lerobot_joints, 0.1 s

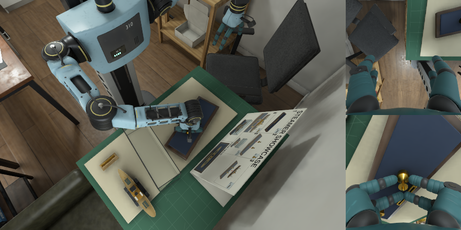R joints 86 9 -99 68 95 -78 -166, 508 5 859, -7 7 -99, -72 -69 0, 17, tips 19 -17 109, 19 16 109, -19 7 110, -19 -7 109. L joints 148 81 -126 115 107 -106 124, 378 366 1083, 0 0 -100, 0 -100 0, 112, tips 19 66 131, 19 -66 131, -19 -66 131, -19 66 131. Torso joints 676. Base. Camera 702 -278 1687, -32 30 -90, 69 72 0
{"right_j1.pos": 85.5, "right_j2.pos": 9.5, "right_j3.pos": -99.4, "right_j4.pos": 68.2, "right_j5.pos": 95.3, "right_j6.pos": -77.5, "right_j7.pos": -165.7, "right_grip.pos": 15, "right_thumb_x.pos": 18.5, "right_thumb_y.pos": -17.2, "right_thumb_z.pos": 109.1, "right_index_x.pos": 18.6, "right_index_y.pos": 16.3, "right_index_z.pos": 108.9, "right_middle_x.pos": -18.6, "right_middle_y.pos": 7.1, "right_middle_z.pos": 109.5, "right_ring_x.pos": -18.6, "right_ring_y.pos": -6.6, "right_ring_z.pos": 109.4, "left_j1.pos": 148.3, "left_j2.pos": 80.7, "left_j3.pos": -125.9, "left_j4.pos": 114.9, "left_j5.pos": 107.0, "left_j6.pos": -106.3, "left_j7.pos": 123.8, "left_grip.pos": 100, "left_thumb_x.pos": 18.6, "left_thumb_y.pos": 66.1, "left_thumb_z.pos": 131.1, "left_index_x.pos": 18.6, "left_index_y.pos": -66.1, "left_index_z.pos": 131.0, "left_middle_x.pos": -18.6, "left_middle_y.pos": -66.1, "left_middle_z.pos": 131.0, "left_ring_x.pos": -18.6, "left_ring_y.pos": 66.1, "left_ring_z.pos": 131.0, "t1.pos": 675.5, "forward.pos": 0.0, "left.pos": 0.0, "turn_left.pos": 0.0}

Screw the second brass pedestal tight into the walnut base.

{"right_j1.pos": 85.5, "right_j2.pos": 9.5, "right_j3.pos": -99.4, "right_j4.pos": 68.1, "right_j5.pos": 95.3, "right_j6.pos": -77.5, "right_j7.pos": -165.7, "right_grip.pos": 0, "right_thumb_x.pos": 18.5, "right_thumb_y.pos": -13.0, "right_thumb_z.pos": 107.1, "right_index_x.pos": 18.6, "right_index_y.pos": 11.3, "right_index_z.pos": 106.0, "right_middle_x.pos": -18.6, "right_middle_y.pos": 4.5, "right_middle_z.pos": 106.3, "right_ring_x.pos": -18.6, "right_ring_y.pos": -4.0, "right_ring_z.pos": 106.3, "left_j1.pos": 148.3, "left_j2.pos": 80.7, "left_j3.pos": -125.9, "left_j4.pos": 114.8, "left_j5.pos": 107.0, "left_j6.pos": -106.2, "left_j7.pos": 123.8, "left_grip.pos": 100, "left_thumb_x.pos": 18.6, "left_thumb_y.pos": 66.1, "left_thumb_z.pos": 131.1, "left_index_x.pos": 18.6, "left_index_y.pos": -66.1, "left_index_z.pos": 131.0, "left_middle_x.pos": -18.6, "left_middle_y.pos": -66.1, "left_middle_z.pos": 131.0, "left_ring_x.pos": -18.6, "left_ring_y.pos": 66.1, "left_ring_z.pos": 131.0, "t1.pos": 675.5, "forward.pos": 0.0, "left.pos": 0.1, "turn_left.pos": 0.0}
